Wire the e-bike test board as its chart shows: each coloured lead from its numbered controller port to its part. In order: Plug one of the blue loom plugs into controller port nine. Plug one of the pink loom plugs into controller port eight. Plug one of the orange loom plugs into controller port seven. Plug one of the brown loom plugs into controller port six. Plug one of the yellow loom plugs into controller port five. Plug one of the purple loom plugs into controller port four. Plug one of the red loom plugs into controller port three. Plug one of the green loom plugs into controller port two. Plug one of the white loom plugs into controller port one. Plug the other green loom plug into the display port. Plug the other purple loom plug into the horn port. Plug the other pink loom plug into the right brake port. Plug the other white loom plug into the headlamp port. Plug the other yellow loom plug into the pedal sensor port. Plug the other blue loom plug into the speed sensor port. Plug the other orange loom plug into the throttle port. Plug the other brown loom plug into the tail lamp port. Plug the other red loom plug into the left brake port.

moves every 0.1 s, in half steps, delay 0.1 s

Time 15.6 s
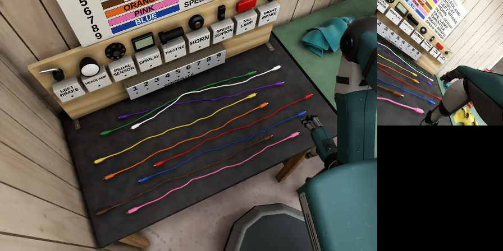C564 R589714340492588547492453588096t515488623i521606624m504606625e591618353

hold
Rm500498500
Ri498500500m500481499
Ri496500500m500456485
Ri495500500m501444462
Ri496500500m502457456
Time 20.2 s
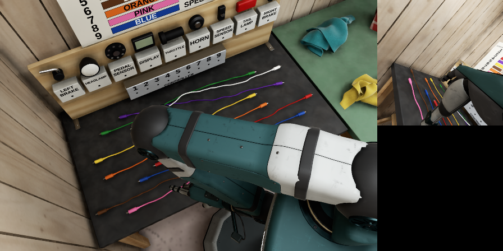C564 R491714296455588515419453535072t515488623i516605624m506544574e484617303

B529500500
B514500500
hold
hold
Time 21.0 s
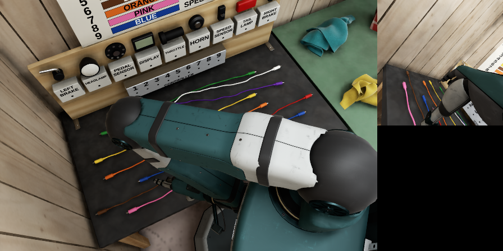C564 R482714300455588515419453535072t515488623i516605624m506544574e472617308

R541518569505526482500t500511501i500484497
R548520580504530478500t500512499i500486489
R555520585504532478500t500510494i501487484
R561518585504532478500t500512487i501489487
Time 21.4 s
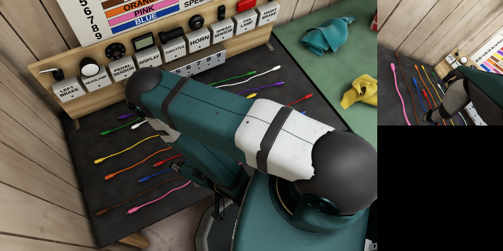C564 R490717313468592524421461547050t515500624i516586621m506544574e480616323

R568518584504532478500t501512484i501490493
R572516584502532478500t501511487i501491498
R576516582502532480500t501513493i500495500
R580514579502530480500i500495500
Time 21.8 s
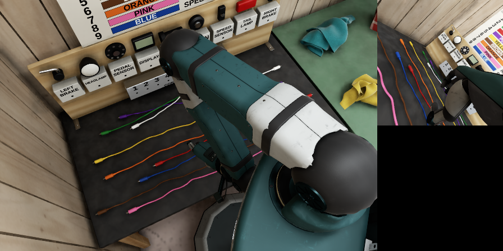C564 R506722332491595531430472566026t517517608i517571608m506544574e496612343

R582510575500530480500t500504499i500496500
R586508573499530482500
R589508567499528484500t500499500i500498500
R593508564499526484500t500503500
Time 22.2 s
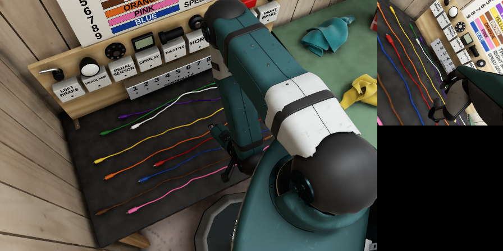C564 R524724347510595531442480579017t517523606i517566608m506544574e518607356

R595506562497526484500
R598504560497524484500
R600500554497522484500i500497499m500500499
R600498550497522486500t501502500i500500499m500500501
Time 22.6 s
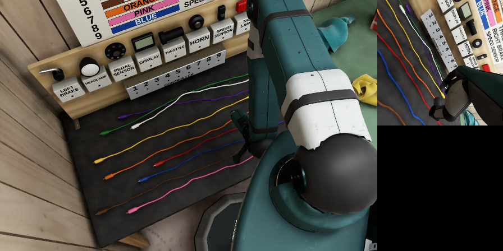C564 R544726359526593526455488589014t517526606i517566608m506544574e540601362

R602496548497520486500m500500501
R605496547497520486500i500501500m500500501
R607494543497518486500
R607492539497516488500
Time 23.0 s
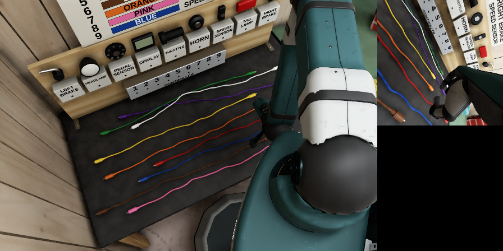C564 R562725368536591520466493594012t518528606i517566607m506544575e560595362

R608488535497516488500
R608486533497514488500
R604486530497512488500
R596484528499510488500
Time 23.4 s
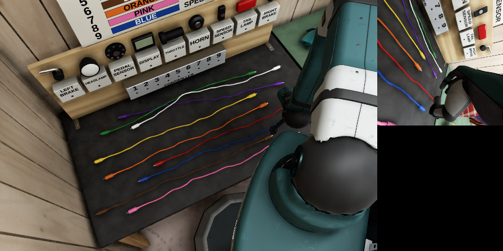C564 R587723376547587513477498597012t518528606i518566607m506544575e576589358

R573486518499508492500
R545490512498504494500
R522496504
hold
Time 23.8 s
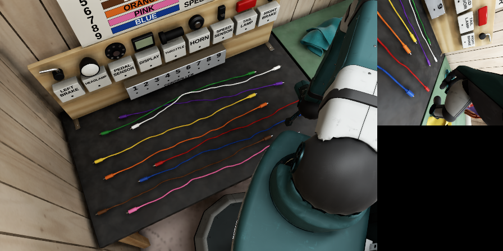C564 R600720379552585510481500598012t518528606i518566607m506544575e585586355

hold
hold
R500526494t500498500i500502500
R501554490498500500500
R501574486
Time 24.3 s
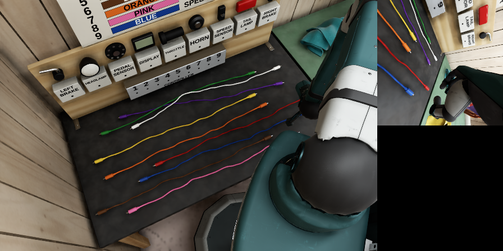C564 R601722379552585510482500598012t518528606i518566608m506544575e586587354

R503576486498502500500
R501562488
R501542492498500500500
R500520496
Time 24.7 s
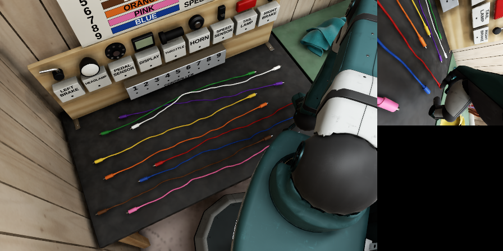C564 R601737376553585508482502598015t518526606i518568608m506544575e587602355

hold
hold
R497514510502502502500
R496528520504502504500
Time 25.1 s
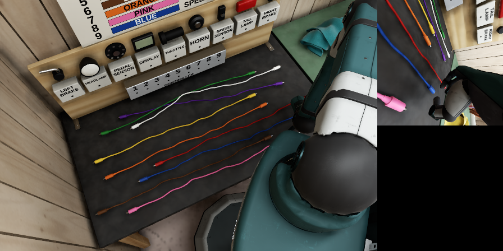C564 R601739376553585507482503598015t518526606i518568608m506544575e587604354

R496536520
R497534514502502502500
R497528508
R498520502
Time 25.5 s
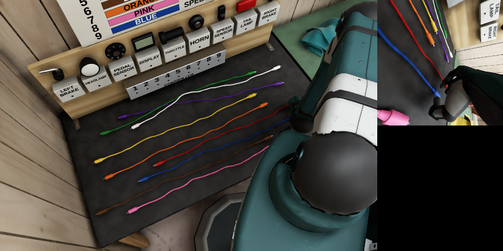C564 R601746379551586508484500599015t518526606i518568608m506544575e586611354

R498512500500500500500
hold
hold
Rt500505501i500496501
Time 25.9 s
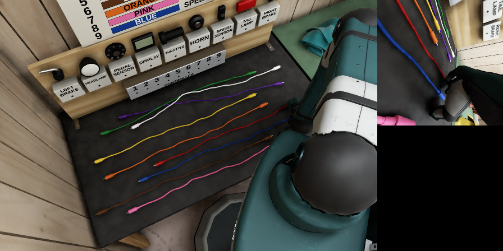C564 R601748380550586508484500599015t517526606i517568607m506544575e585613354

hold
hold
Rt501502500i501495500
Ri501495500
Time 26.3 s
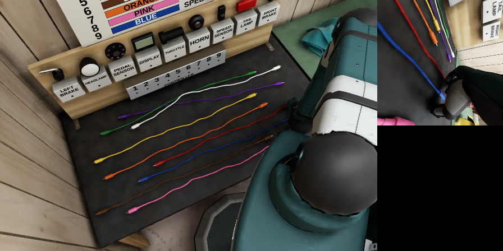C564 R601748380550586509484500599009t517530607i517566608m506543575e585613354

Rt501501499i501495500
Rt500502500i500495501
Rt500503500
Rt500503500i500496500
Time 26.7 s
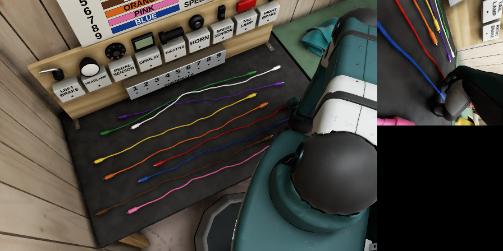C564 R601748380550586509484500599005t517532606i518560607m506543575e585613354

Rt500503500i500495500
Rt500499500i500499500
Rt501505497i501493497m500500498
Rt502513492i503487492m500500497
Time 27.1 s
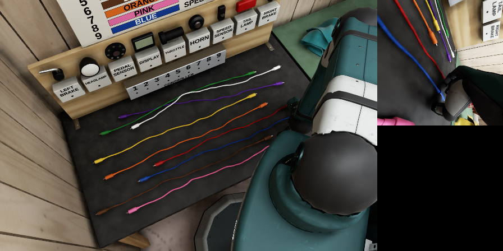C564 R601748380550586509484500599003t517533606i518559608m506543575e585613354

Rt503518489i504483489m500500497
R500502498t502517490m500500497
R500500498t502518490i504482490m500500497
R500496498m500500497
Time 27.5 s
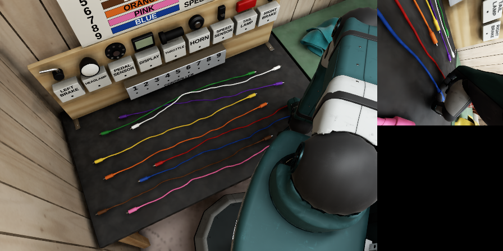C564 R601748380550586508484500599001t518535606i518558607m506544571e585613354

R500488498i504482489m500500497
R500480500t502517490i504484489m500500497
R500472500t501513493i503487492m500500497
R500468500t501508495i502491494m500500497
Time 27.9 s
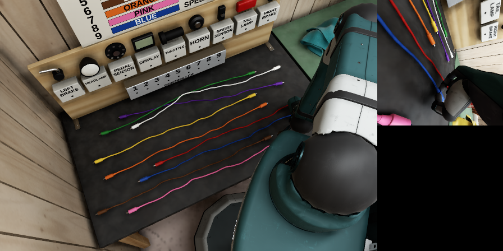C564 R601745380550586508484500599001t518535606i518557608m506544567e585611354

R500478500i502492495m500500497
Rm500500497
Rt500508496m500501498
hold
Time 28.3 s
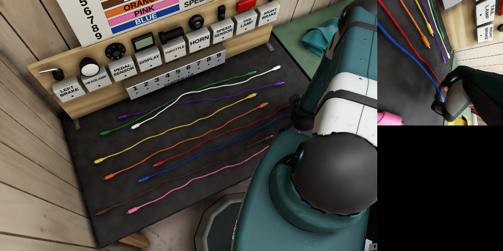C564 R601742380550586508484500599001t518535606i519557608m506544563e586607355

R498498500500498500500
R487486507496492496500
R475472514491482493500
R462462521487474491500
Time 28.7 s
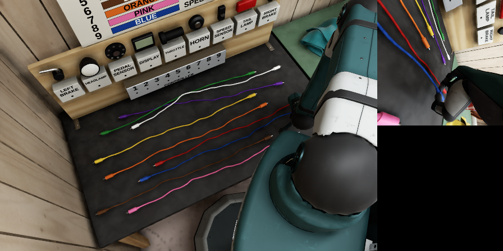C564 R600741380551585509481501598001t518535606i519557608m506545563e585605355

R456460523485470489500
R454462524485468489500
R452468524485468489500
R452472526485468489500
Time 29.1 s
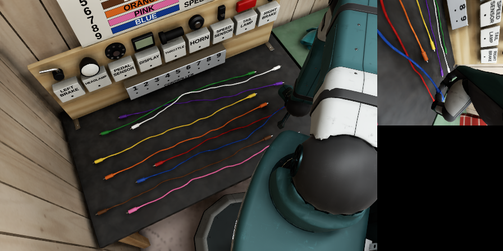C564 R590732386556582512460515590001t518535606i519557608m506545563e578595358

R452476524487468487500
R452480524487466487500
R452484524487466487500
R452488526487468489500
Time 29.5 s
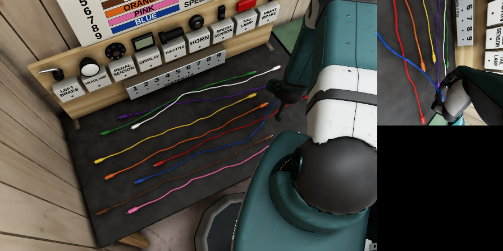C564 R581727391560578518442528576001t518535606i519557608m506545563e569588360

R450490526487468489500
R450494524487466487500
R452496524489466487500
R452498524489466489500i501491494
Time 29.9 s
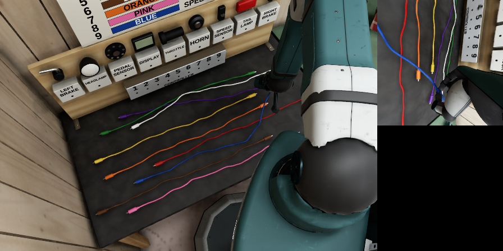C564 R571725396562574526429540557001t518535606i519557608m506545563e561585361

R450500526489466489500i501492495
R450500526489466489500
R450500524489466489500i502491494
R450500524489466489500t501511495i502489493
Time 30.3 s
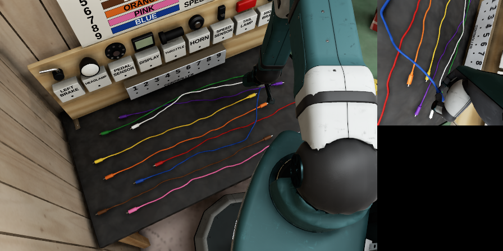C564 R563725401561571534422549538001t518535606i519557608m506545563e553584362

R450500524489466489500t501513493i503487491
R450500524491466489500t501515492i503486491
R452500524491466489500t502516490i504484489
R450502526491466489500t502518489i504483488
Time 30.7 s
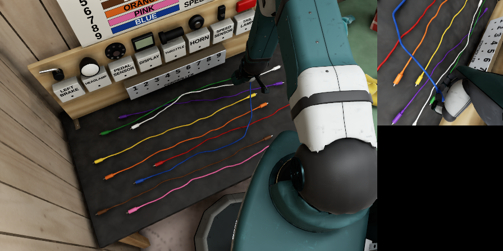C564 R553725407558569543420558514001t518535606i518557608m506545563e546585362

R450500526491466489500
R450500526489466489500t501520488i504481487
R450500528489466489500
R449504532491466491500
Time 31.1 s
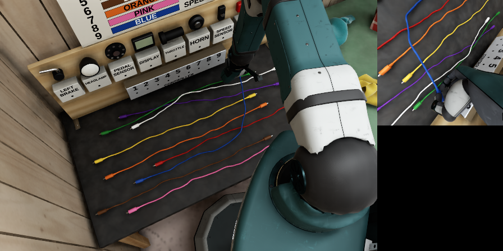C564 R541725414551568553425565487001t518535606i519557608m506545563e540587362

R449510538493468491500
R454520542494476494500
R462526545496486498500
R475526538
